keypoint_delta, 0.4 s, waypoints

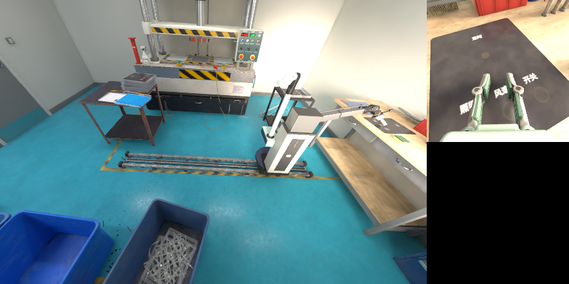R 1881 817 1250, 76 57 -31, -37 0 -93, 32. Base. Camera 1744, 3 69 72, 100 -5 0

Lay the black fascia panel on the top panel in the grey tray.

R500503499 B500500500
